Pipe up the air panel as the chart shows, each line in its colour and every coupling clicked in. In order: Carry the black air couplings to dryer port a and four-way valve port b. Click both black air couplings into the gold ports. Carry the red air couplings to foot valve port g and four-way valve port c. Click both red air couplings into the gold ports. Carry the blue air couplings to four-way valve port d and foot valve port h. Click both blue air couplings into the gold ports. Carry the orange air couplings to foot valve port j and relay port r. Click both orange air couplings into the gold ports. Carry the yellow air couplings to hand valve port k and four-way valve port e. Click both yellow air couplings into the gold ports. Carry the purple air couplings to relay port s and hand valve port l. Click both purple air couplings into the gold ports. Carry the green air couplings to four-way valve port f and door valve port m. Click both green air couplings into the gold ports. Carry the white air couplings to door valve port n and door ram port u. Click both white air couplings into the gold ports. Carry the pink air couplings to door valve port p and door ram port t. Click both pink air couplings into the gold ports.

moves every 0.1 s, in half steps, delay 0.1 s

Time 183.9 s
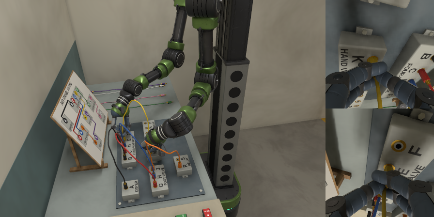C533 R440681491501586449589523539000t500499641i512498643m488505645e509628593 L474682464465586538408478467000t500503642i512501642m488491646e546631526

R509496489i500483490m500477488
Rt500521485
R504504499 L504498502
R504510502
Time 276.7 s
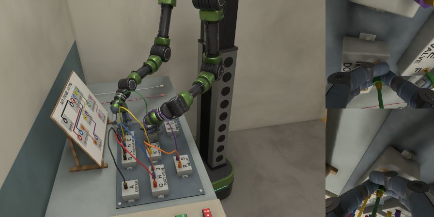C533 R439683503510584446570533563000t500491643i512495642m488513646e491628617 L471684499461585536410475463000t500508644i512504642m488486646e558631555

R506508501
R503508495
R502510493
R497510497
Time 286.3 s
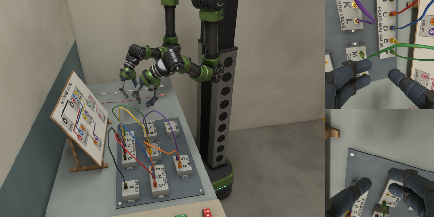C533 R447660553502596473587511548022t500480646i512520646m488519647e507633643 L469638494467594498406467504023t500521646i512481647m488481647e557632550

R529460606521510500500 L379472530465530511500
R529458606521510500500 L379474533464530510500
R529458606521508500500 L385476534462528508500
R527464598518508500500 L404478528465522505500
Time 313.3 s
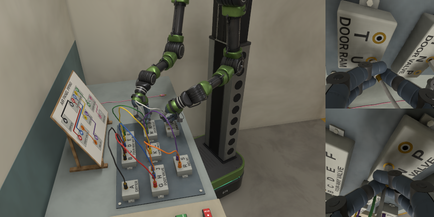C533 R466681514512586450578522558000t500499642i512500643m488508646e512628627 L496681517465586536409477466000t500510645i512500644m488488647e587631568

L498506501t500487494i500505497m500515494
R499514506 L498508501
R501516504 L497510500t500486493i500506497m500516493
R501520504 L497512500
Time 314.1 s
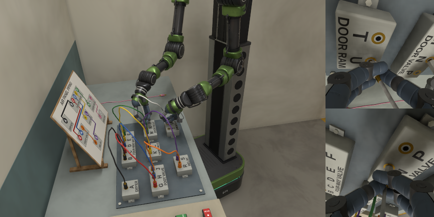C533 R466681513512586450578523558000t500499642i512499643m488506645e512628627 L495682517464586536409477466000t500509644i512502643m488488647e587631568

R501536504 L498530501t500482491i500508496m500520492
R501536502 L497530503
R501534502 L496528501t500481490i500509495m500521491
R499532506 L496528498t500480489m500522491
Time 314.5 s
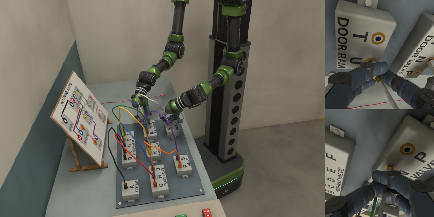C533 R465681513512585449578523557000t500501641i512499643m488503644e512628627 L495682517464586536409476466000t500509644i512502643m488488647e587631568

R499530508 L497528497t500479489i500510494
R502530512 L502526496t500479489m500523490
R505530512 L504526499
R506530510 L504526502t500478488i500511494m500525490
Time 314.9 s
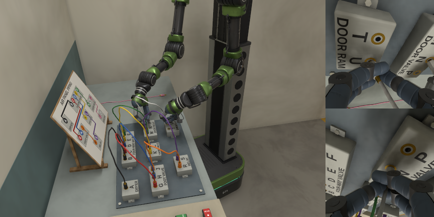C533 R465682513511586449578523557000t500501640i512498642m488502644e512628627 L495682517464586536409476466000t500508643i512503643m488488647e587632568

R508530509 L503526503
R506530508 L500526503t500476487i500512493m500526489
R504530507 L498526501
Lt500475485i500512492m500527487
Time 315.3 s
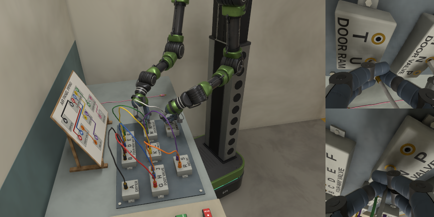C533 R465682513511586450578523557000t500501640i512498642m488502644e512628627 L495682517464586536409476465000t500508643i512504643m488488647e587631568

hold
Lt500474484i500513492m500528487
hold
L500526500t500473483i500514491m500529486
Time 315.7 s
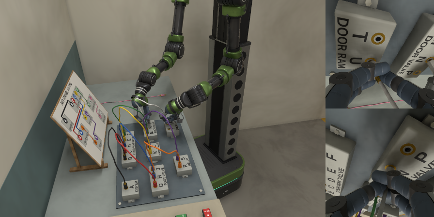C533 R465682513511586450578523557000t500501640i512498642m488502644e512628627 L495682517464586536409476466000t500508643i512504642m488488647e587632568

hold
hold
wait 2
R508512506 L508520506
R513498503 L516516513
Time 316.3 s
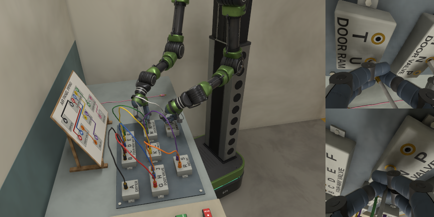C533 R465682513511586450578523557000t500501640i512498642m488502644e512628627 L495682517464586536409476466000t500508643i512504642m488488647e587632568

R514494498 L517520514
R513494494t500522485i500485491m500481489 L513526515
R512494495 L509526511t500475486i500512493m500527488
R509496495 L509526508t500479489i500509495m500524490
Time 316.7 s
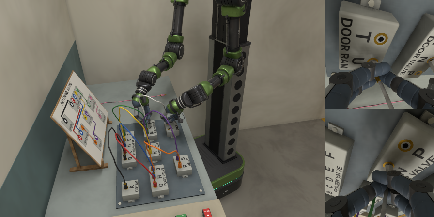C533 R466681513512587451578522558000t500501641i512498642m488502644e512629627 L496682518463586535409476465000t500508643i512505642m488488647e588631570

R504502499 L511526507t500482492i500506497m500521492
R501510502 L514526507t500485494i500503498m500518493
R500516503 L512526511t500489497i500501500m500514495
R499520506 L512526514t500492498i500498501m500511496
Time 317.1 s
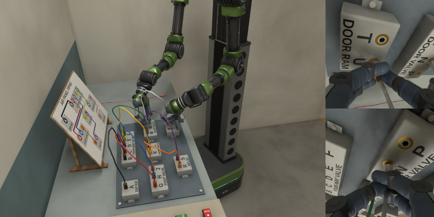C533 R467681512512586451578522558000t500501641i512498642m488502644e512628627 L497682517463586535410475465000t500509643i512504643m488489647e588631570

R499526506 L506524513t500496500i500495502m500507498
R499530506m500482490 L505522512
R501530504t500521486
R501530504
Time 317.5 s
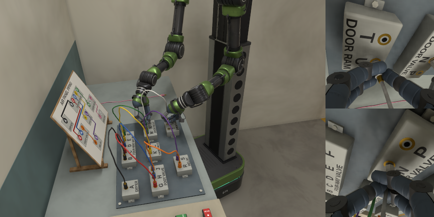C533 R466681512512586450578523558000t500502640i512498642m488501643e512628626 L497683518463586535409476465001t500513645i512500644m488489648e589631570

R502528506 Lt500491497i500501500m500509497
hold
R504522507 Lt500490496m500510496
R505520509 Lt500490496i500502499m500511496
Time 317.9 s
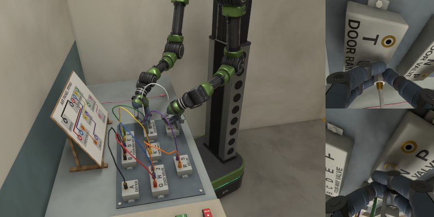C533 R466682512512586450578523558000t500502640i512498642m488501643e512628626 L498684519464586536409477466001t500512646i512500645m488488648e589631570

hold
Lt500488495i500503498m500513495
hold
Lt500487495i500503499m500514495
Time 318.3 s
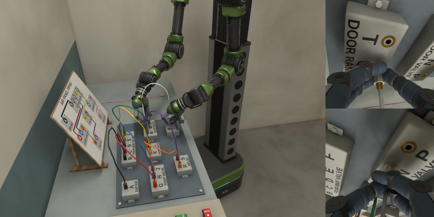C533 R466682512512586450578523558000t500502640i512498642m488501643e512628626 L497684519464586536409477466000t500512645i512501644m488488648e589631570

Lt500486494i500503499m500515494
hold
Lt500485493i500504498m500516493
hold
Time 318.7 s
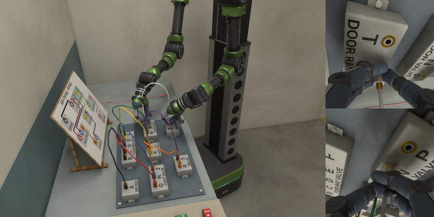C533 R466682512512586450578523558000t500502640i512498642m488501643e512628626 L497684519464586536409477466000t500512645i512502644m488488648e589631570

L501502502t500492497i500502499m500509497
L501498502t500501500i500499500m500501500
L500496503t500502500i500498500m500499500
Lt500503500i500496500m500497500
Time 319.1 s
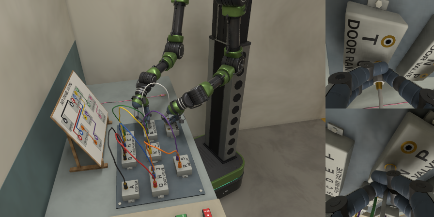C533 R466682512512586450578523558000t500502640i512498642m488501643e512628626 L497684519465586536409477466000t500512645i512502643m488487648e589631570

L498496501t500503500i500495501m500496500
Lt500506500i500487502m500494499
L500490500i500485502m500497499
L498476501t500502500i500483503m500499499
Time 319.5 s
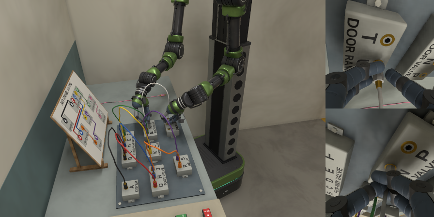C533 R466682512512586450578523558000t500502640i512498642m488501643e512628626 L497684519465587535409477466009t500516645i512498644m488483648e589631570

L498472501i500485503
L498478501i500494501
L500488500i500500501
Li500502500
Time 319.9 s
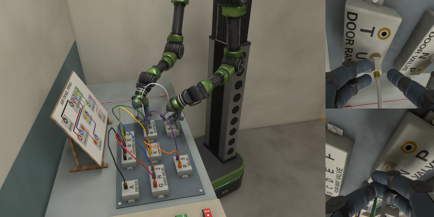C533 R466682512512586450578523558000t500502640i512498642m488501643e512628626 L497680519465587535409477466020t500518645i512481647m488482647e589631570

Li500502500m500501500
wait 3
L498500501
hold
hold
L500500500
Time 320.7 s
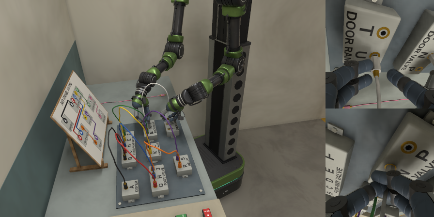C533 R466682512512586450578523558000t500501640i512498642m488501643e512628626 L497680519465587535409477466018t500518645i512483647m488483647e589631570

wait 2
R501516507 Lt500495500i500505500m500506500
R496514508 L500500503
R495518507 Li500505500m500506500
R498522504 Lt500495500i500505500m500506499
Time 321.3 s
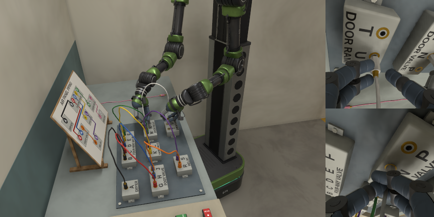C533 R466682512512586450578522558000t500502641i512498642m488501643e512628626 L497680518465587536409477466012t500515645i512486647m488486647e589631570

R501524507 Lt500495500i500505500m500506499
R502524509 Li500506500m500506500
R499524511 L496504498t500495500i500500499m500505500
R497524513 L492510494t500499500i500502499m500501500
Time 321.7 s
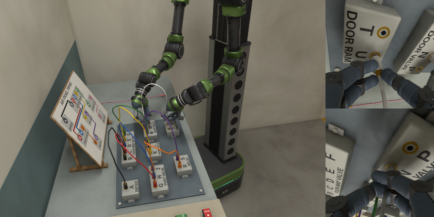C533 R465682512512586450578523558000t500502640i512498642m488501643e511628626 L497680519465587535409477466003t500511646i512490647m488492647e589631570

R496524511 L489514493t500486494i500512495m500510495
R496524508 L489520493t500475485i500522490m500519489
L491522495t500468478i500528485m500526485
R498522507 L489528493t500469479
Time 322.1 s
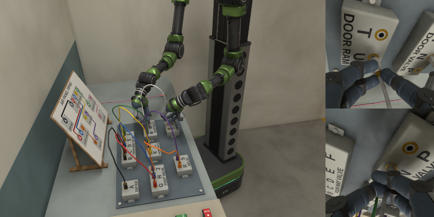C533 R465682512512586450578523558000t500502640i512498642m488501643e511628626 L496680518465586536409477466001t500509645i512489647m488493647e588631569

L488530495
R498522507 L488534495t500471481
L488536495t500473482i500530485m500525486
L488540495
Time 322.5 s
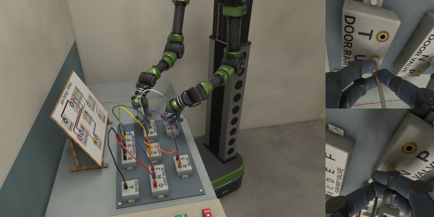C533 R466682512512586450578523558000t500502640i512498642m488501643e511628625 L497681518465586537409478466000t500506643i512487647m488494646e587631568

L486540496
R495504497500500500500 L495504497500500500500
L495498494500500500500
hold
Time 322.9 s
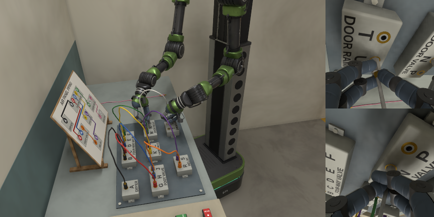C533 R466682512512586450578523558000t500502641i512498642m488501643e511628625 L497682518466586537409479466000t500506643i512487647m488494646e587632568

hold
hold
hold
hold
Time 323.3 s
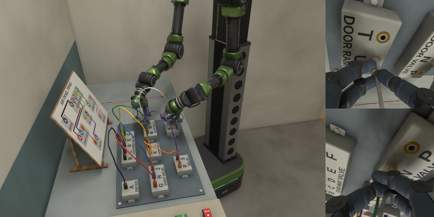C533 R465682512512586450579523557000t500502640i512498642m488501643e511628626 L496682518467586538408480466000t500505643i512487647m488493647e587632568

R497504503494506508500t500520486i500486492m500483490
R498500501487510513500t500509493i500496497m500493495
R498500501494506508500t500487502i500515502m500512501 L496498495
R497502500506496495500t500471505i500528504m500525503
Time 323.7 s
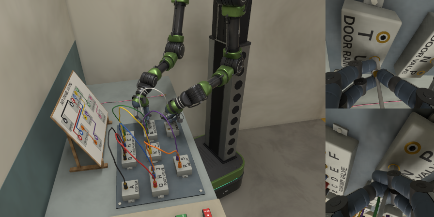C533 R465682512507584447579528554000t500502640i512500643m488502643e512628627 L496682518467586538408480466000t500505643i512487647m488494647e587632568

R496502498519486482500t500467505i500527504m500527503
R497504500522482476500t500475505i500525505m500527503
R505508503511490488500t500490501i500523504m500522501
R508508506495504504500i500524505m500517501
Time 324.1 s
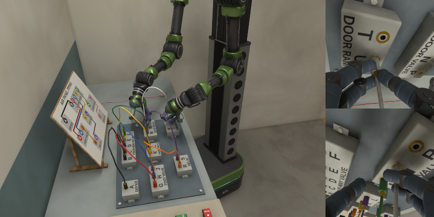C533 R464681511516587453578518560031t500471645i512513643m488525646e510627624 L496682518467586538408480466000t500505643i512487647m488493647e587632568

R511506509484514518500i500525504
R511500504478516521500i500521503m500500501
R508500501489506509500i500512502m500492500
R503500497503496495500i500495500m500490500
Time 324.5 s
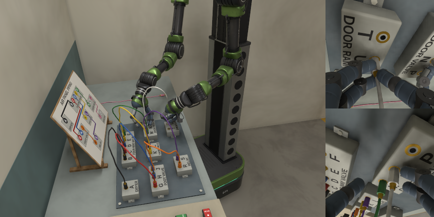C533 R465682512507585447579528554050t500471645i512538647m488537647e512628627 L496682518467586538408480466000t500505643i512487647m488493647e587632568

R497500497516486482500i500490499
R497500497520484478500i500490499
R499500498509492489500
R501498502497502505500
